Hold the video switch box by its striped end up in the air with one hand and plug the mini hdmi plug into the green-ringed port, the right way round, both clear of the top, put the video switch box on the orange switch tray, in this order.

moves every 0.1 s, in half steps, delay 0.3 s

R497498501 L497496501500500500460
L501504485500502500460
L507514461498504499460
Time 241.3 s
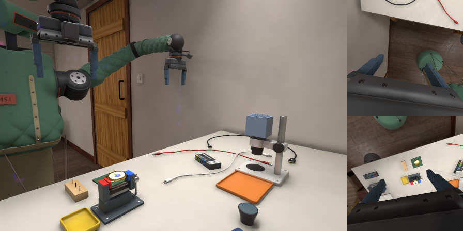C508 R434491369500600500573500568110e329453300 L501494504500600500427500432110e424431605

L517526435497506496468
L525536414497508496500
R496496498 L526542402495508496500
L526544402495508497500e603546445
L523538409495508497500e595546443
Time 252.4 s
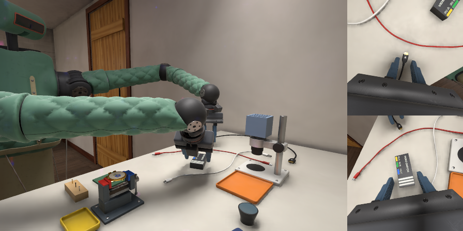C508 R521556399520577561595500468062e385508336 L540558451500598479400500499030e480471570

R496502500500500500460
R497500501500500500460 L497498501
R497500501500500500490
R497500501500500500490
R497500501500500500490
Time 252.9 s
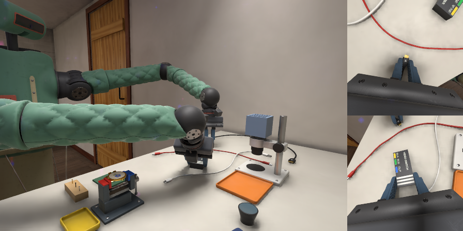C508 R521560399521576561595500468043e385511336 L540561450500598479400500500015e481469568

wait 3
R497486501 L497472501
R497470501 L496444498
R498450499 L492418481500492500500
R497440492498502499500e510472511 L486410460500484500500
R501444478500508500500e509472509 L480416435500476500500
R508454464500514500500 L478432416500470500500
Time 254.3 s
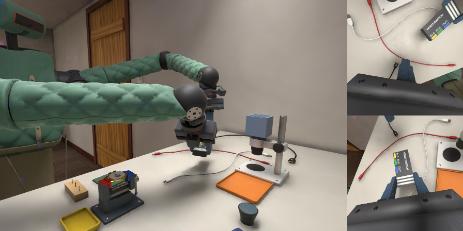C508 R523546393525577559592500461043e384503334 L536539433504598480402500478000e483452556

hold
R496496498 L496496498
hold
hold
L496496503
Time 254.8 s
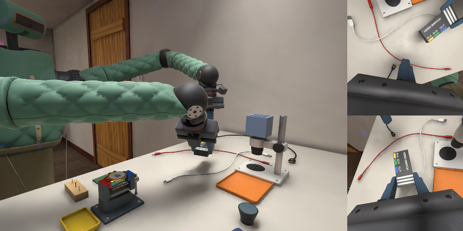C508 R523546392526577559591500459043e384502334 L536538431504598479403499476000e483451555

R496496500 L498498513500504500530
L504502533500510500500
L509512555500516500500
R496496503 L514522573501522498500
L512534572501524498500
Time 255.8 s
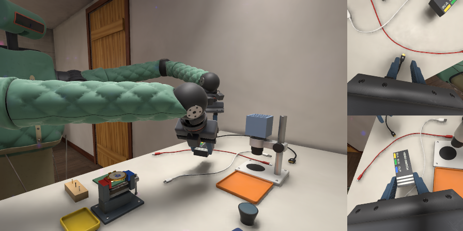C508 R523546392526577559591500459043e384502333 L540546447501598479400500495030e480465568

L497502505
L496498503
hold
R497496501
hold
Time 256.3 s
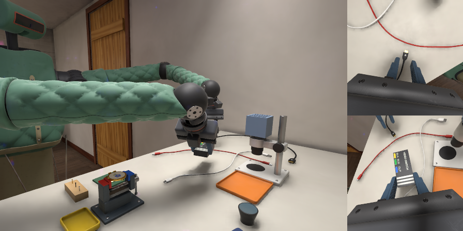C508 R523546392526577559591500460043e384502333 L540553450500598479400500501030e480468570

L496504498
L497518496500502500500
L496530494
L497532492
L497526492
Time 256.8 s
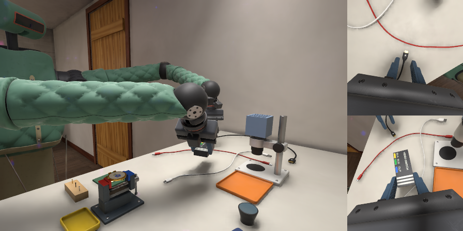C508 R523546392526577559591500459043e384502333 L540554450500598479400500501030e480468570

L497516496
L496506500500500500470
L495502502
L496498500
hold
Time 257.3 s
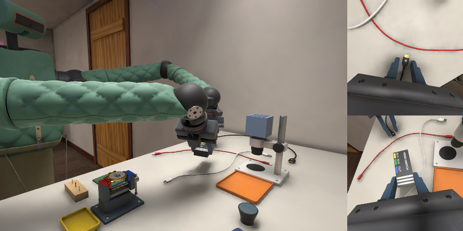C508 R523546392526577559591500460043e384502333 L541561448500598479400500502030e482467566

hold
hold
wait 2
R499492493500502500500 L496470503
R503490484500506500500 L496442498
R505488476500510500500 L492418483500494500500
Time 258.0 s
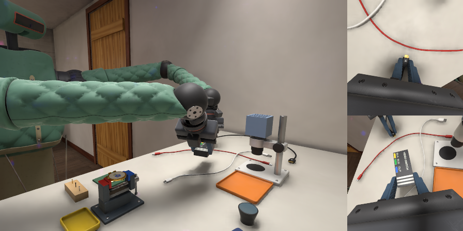C508 R523546392526577559591500459043e384502333 L541562448500598479400500502015e482467566

R506490469501512498500 L487410463500486500500
R508490464501512498500 L481418438500476500500
R510490465500512500500 L478434419500468500500
R511490468500514500500 L476450409500464500500
R511490468498514499500 L475458404500462500500
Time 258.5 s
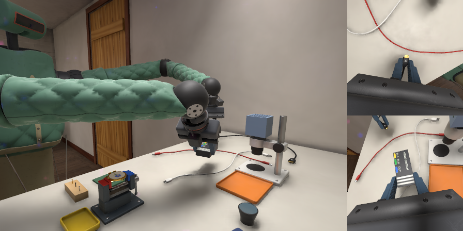C508 R525545387530577557589500454043e383501332 L540548444501598479400500497015e481462565

R509490467498512499500 L472470405500462500500
R506490468500512500500 L473480403500462500500
R507492466501514498500 L473492399498462499500
R508490464501514498500 L473504399498462499500
R510490465500512500500 L473514399498462499500
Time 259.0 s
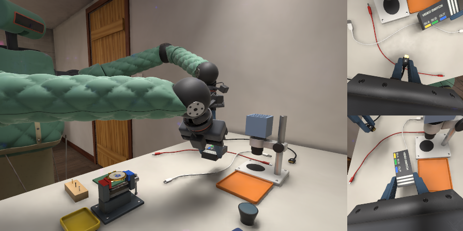C508 R528544378536577553583500444043e382499331 L534536422507598481406500466015e484442544

R509490467500512500500 L476518400500464500500
R507492470500512500500 L486518412500470500500
R506492474498510499500 L496516425498476499500e517522404
R504492482498508499500 L507510448498486499500e525546441
R502492490 L515504469e525546461
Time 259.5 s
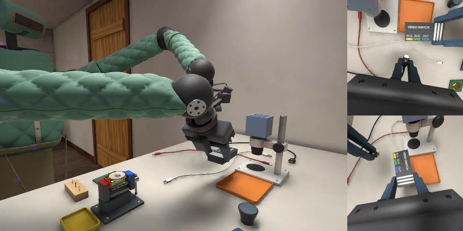C508 R531542369541577549576500435043e381498330 L528538395513598484423500437015e484429514

R498492495501504498500 L515498483e517532468
R497494496 L509496491e511522472
L501496494e509520476
L500496496
hold
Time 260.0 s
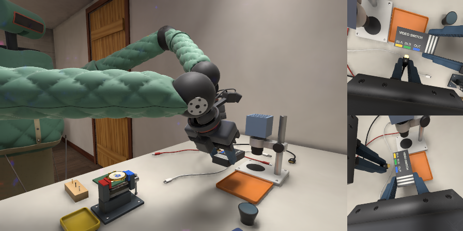C508 R533542365545577546572500431043e381497330 L531542382514598485430500429015e487433501

L500496500
R497494501 L500496500
R496494500500500500500
hold
hold
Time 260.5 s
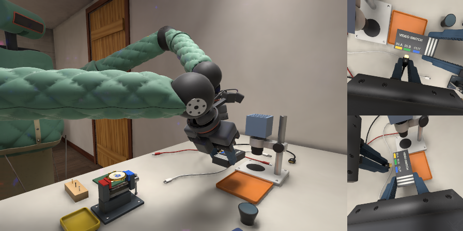C508 R533542364545576546572500430043e381497329 L532542381515598485430500429015e487434500

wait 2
L500498500500498500500
L504498500
L505498498500498500500
L504496495
L503496495
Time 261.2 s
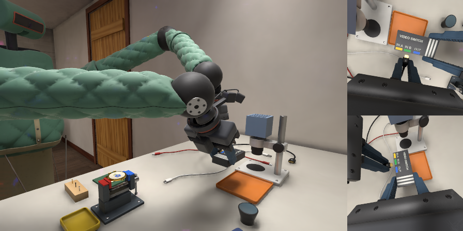C508 R533541364545576546572500430043e381497329 L532542381515598485431500428015e487434500

L502496496
L499498497
L499496497498502499500
L501496498
L501496498
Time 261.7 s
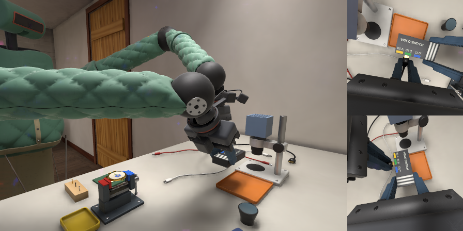C508 R533542364545576546572500430043e381497329 L534542380514598485431499428015e488435499

hold
L499496497
hold
hold
L495496502
L491496505500498500500
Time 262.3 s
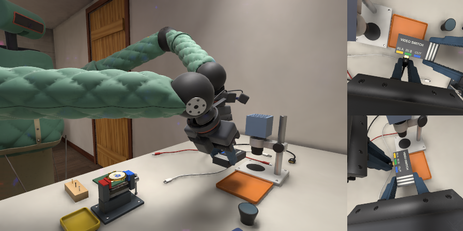C508 R533542364546577545571499429043e380497329 L534542380514598485430499428015e488435499

hold
hold
L498496499
L499496497
L501496498501502498500
L501496498
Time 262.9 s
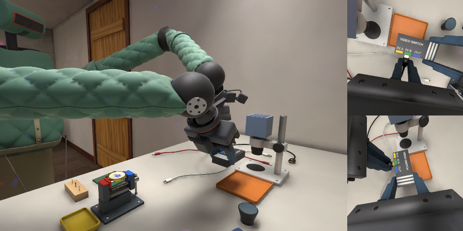C508 R533542364545577546572500430043e381497329 L533542380514598485431499428015e488435499

L501496498
L499496497498500499500
hold
hold
L501496498498502499500
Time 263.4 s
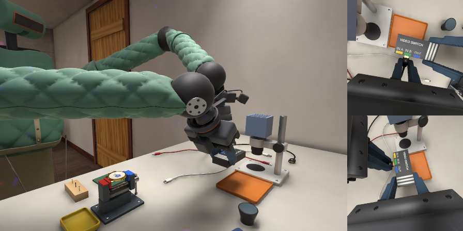C508 R533542364545577546571500430043e381497329 L534542380515598485430500428015e488435498

L505496494499504497500
L508496493497506496500
L509496491495508496500
L511496490495512496500
L512496488494514493500
R491494509 L512496488494514493500
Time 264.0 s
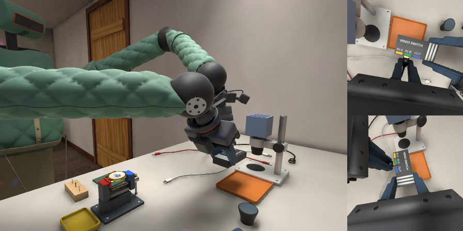C508 R533542364546577545570499429043e380497329 L535542379515598484428500430015e488435498

L510494487
L510494487
L510494487
hold
L507492490
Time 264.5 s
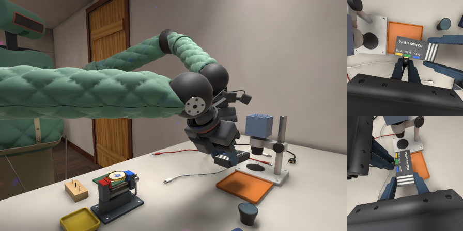C508 R534541363548576544569498428045e380496328 L537543378515597481422500438015e489438499

hold
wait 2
L505492489495498497500
L505492489493498497500
L504492491491498496500
L503492493491500496500
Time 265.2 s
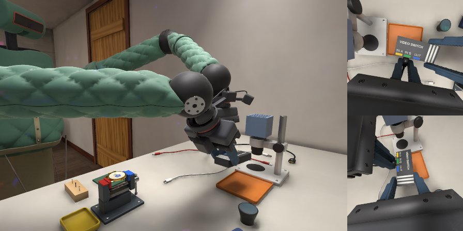C508 R534541362548576544569498427045e380496328 L538543377515597481421500438015e490438498

hold
L504492491493500497500
L505492489
L508490488
hold
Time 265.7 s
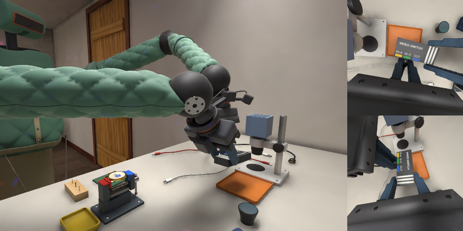C508 R534541363548576544569498428046e380496328 L538543377516596478421499438015e490439500

hold
hold
L494488499502486501500
L484488506505476504500
L481488508504478506500
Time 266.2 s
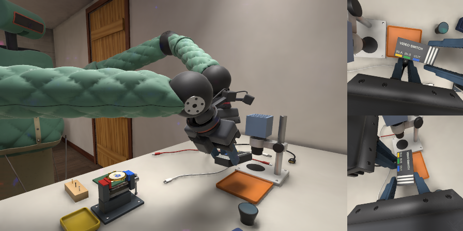C508 R534541362548576544569498427046e380496328 L539543376516596477421498439015e490439500

L482492509502484505500
R496500509502496501490 L485492508501492503500
R497498505502498501490 L487492505499496502500
R499498502500500500490
R499498502500500500500 L491492500
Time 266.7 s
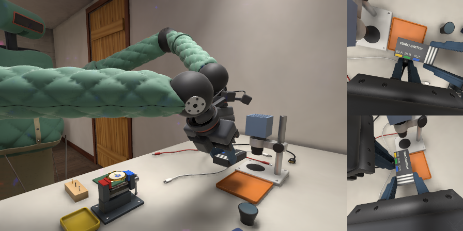C508 R533541364546576546571499430043e380497329 L536543379515598483431498428015e489436498

hold
hold
R500498500
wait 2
L496494498
L498496499500500500515
L500496500
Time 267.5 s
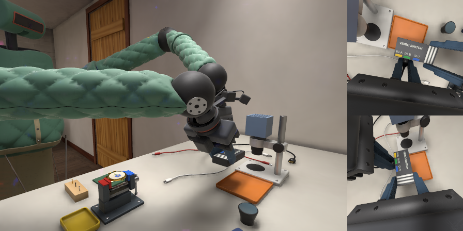C508 R532541364544576547573500431043e381497329 L535543379515598484432498427015e488436499

L498494499
hold
L496492500
L495474502
L494452504
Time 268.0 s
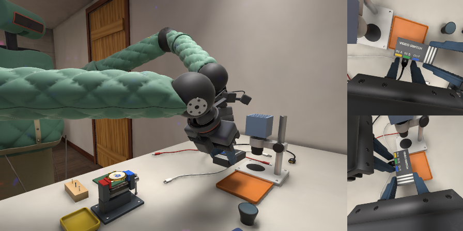C508 R533542364545576547572500431043e381497330 L536543379514598484432498427030e488436498

L489428510
R500496500 L481416517
R515504496 L473410525
R533514491502498501500 L467418528
R546528486502496501500 L470432526
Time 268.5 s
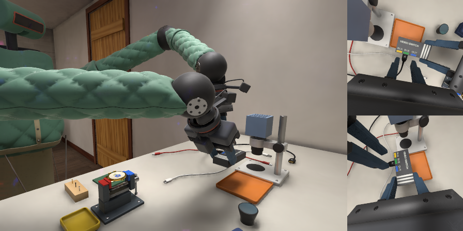C508 R533542364545576547572500431043e381497329 L534533381515598484432498427030e487433501

R549538485502496501500 L477448520
R531548490 L486468511
R511548496501500498500
R498540495 L494496499500500500500
R496526498
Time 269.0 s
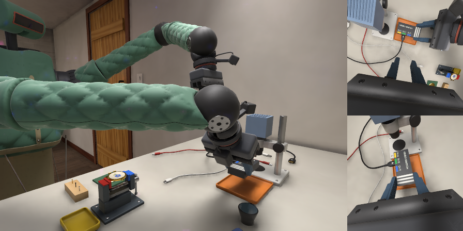C508 R543548362542576549574502433043e391502344 L528516387515598483432498427030e482426512

R495514502
R494508504
R495502502 L497496501
R494498499500500500500
L497496501
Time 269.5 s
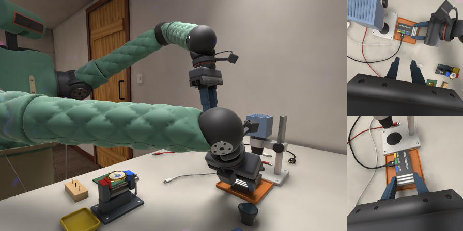C508 R545558361543576549574502433043e394507349 L528515387514598483432498427030e482425513

R493494501
hold
hold
hold
hold
hold
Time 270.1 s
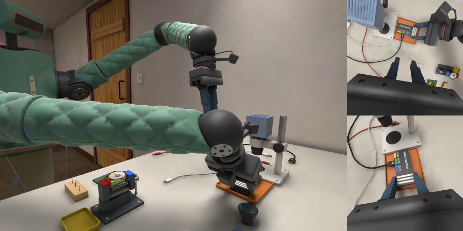C508 R544558361543576549574502433043e394508349 L528515387514598483432498427030e482425513

hold
R496496503
R496498505500500500510
R494498504500500500508
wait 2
R493490501
R493474501 L496496500
R492456498
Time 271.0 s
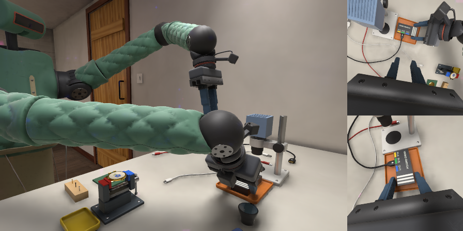C508 R545559361542576549574502433051e394508350 L528515387514598483432498427030e482425513

R486440493
R479428483500500500511
R473424474
R470428475
R473438474
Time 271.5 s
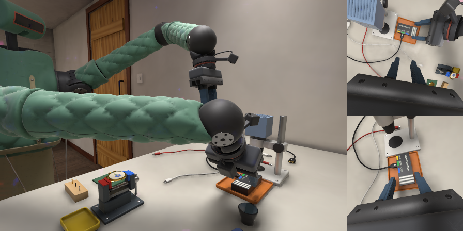C508 R544552361543576549574502433051e393504347 L528515387514598483432498427030e482425513

R477450483
R485472491
L497496501
hold
hold
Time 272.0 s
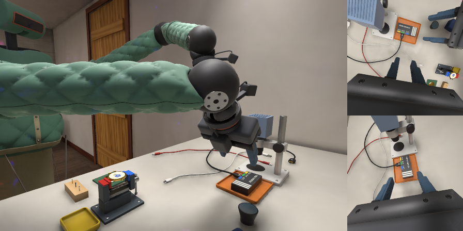C508 R538536354543576549574502433062e387496338 L528515387514598483432498427030e482425513

hold
hold
R494496499
R494496499
hold
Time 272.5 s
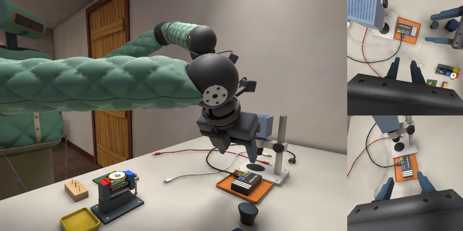C508 R538535354542576549574502433062e387496337 L528515387514598483432498427030e482425513

hold
hold
hold
hold
hold
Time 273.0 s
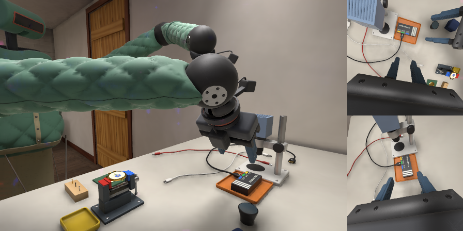C508 R538535354542576549574502433062e387496337 L528515387514598483432498427030e482425513

hold
hold
hold
hold
hold
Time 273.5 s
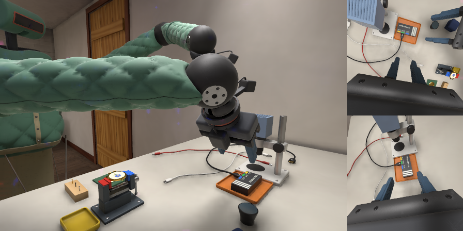C508 R538535354542576549574502433062e387496337 L528515387514598483432498427030e482425513

done
